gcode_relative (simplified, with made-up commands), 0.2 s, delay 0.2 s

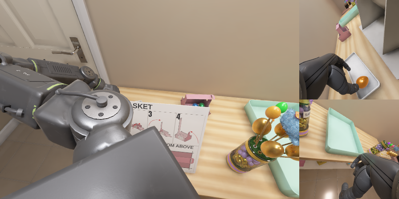R 497 -260 151, -10 -3 -99, 96 27 -10, 28, tips 13 11 91, 13 68 92, 5 36 62, -9 33 56, -18 33 50. L 136 546 85, 0 0 -100, -95 30 0, 25, tips 13 -13 105, 13 -65 106, 5 -36 62, -8 -34 55, -18 -33 50. Base. Head 62 50. Camera 88 69 631, 30 57 -77, 88 -47 0

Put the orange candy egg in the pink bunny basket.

T1 G91 G1 X0.0 Y0.0 Z0.0 A0.0 B0.0 C0.0 S28.3
T2 G91 G1 X0.6 Y0.8 Z-21.2 A0.0 B0.0 C0.0 S24.4
